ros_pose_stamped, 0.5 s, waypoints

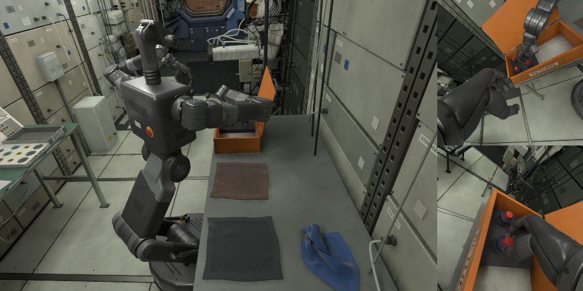R 486 88 90, 2 2 -100, 89 45 3, 15, tips 15 29 124, 23 60 125, 5 59 125, -11 43 56, -22 42 51. L 343 289 290, 0 1 -100, -82 58 1, 41, tips 15 -19 124, 24 -75 125, 6 -75 125, -10 -40 66, -22 -39 59. Base. Camera -482 -910 797, 55 63 -55, 72 -69 -7
right_pose: {position: {x: 0.4857, y: 0.0885, z: 0.0901}, orientation: {x: 0.525, y: 0.851, z: 0.014, w: 0.006}}
right_gripper: {position: 0.0153}
right_thumb: {thumb_x: 0.0148, thumb_y: 0.0295, thumb_z: 0.1242}
right_index: {index_x: 0.0233, index_y: 0.0603, index_z: 0.1249}
right_middle: {middle_x: 0.0048, middle_y: 0.0592, middle_z: 0.1250}
right_ring: {ring_x: -0.0105, ring_y: 0.0427, ring_z: 0.0557}
right_little: {little_x: -0.0219, little_y: 0.0417, little_z: 0.0506}
left_pose: {position: {x: 0.3434, y: 0.2893, z: 0.2905}, orientation: {x: 0.461, y: -0.888, z: -0.004, w: 0.000}}
left_gripper: {position: 0.0412}
left_thumb: {thumb_x: 0.0151, thumb_y: -0.0187, thumb_z: 0.1240}
left_index: {index_x: 0.0238, index_y: -0.0750, index_z: 0.1252}
left_middle: {middle_x: 0.0059, middle_y: -0.0749, middle_z: 0.1250}
left_ring: {ring_x: -0.0102, ring_y: -0.0400, ring_z: 0.0659}
left_little: {little_x: -0.0218, little_y: -0.0394, little_z: 0.0595}
base: {forward: 0.0000, left: 0.0000, turn_left: 0.000}

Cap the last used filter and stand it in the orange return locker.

right_pose: {position: {x: 0.4846, y: 0.0883, z: 0.0854}, orientation: {x: 0.525, y: 0.851, z: 0.011, w: 0.008}}
right_gripper: {position: 0.0003}
right_thumb: {thumb_x: 0.0138, thumb_y: 0.0485, thumb_z: 0.1182}
right_index: {index_x: 0.0220, index_y: 0.0504, index_z: 0.1210}
right_middle: {middle_x: 0.0051, middle_y: 0.0498, middle_z: 0.1207}
right_ring: {ring_x: -0.0106, ring_y: 0.0424, ring_z: 0.0559}
right_little: {little_x: -0.0211, little_y: 0.0417, little_z: 0.0512}
left_pose: {position: {x: 0.3432, y: 0.2894, z: 0.2906}, orientation: {x: 0.461, y: -0.888, z: -0.004, w: 0.000}}
left_gripper: {position: 0.0415}
left_thumb: {thumb_x: 0.0155, thumb_y: -0.0180, thumb_z: 0.1240}
left_index: {index_x: 0.0237, index_y: -0.0753, index_z: 0.1251}
left_ring: {ring_x: -0.0103, ring_y: -0.0400, ring_z: 0.0659}
left_little: {little_x: -0.0213, little_y: -0.0395, little_z: 0.0596}
base: {forward: 0.0000, left: -0.0001, turn_left: 0.000}
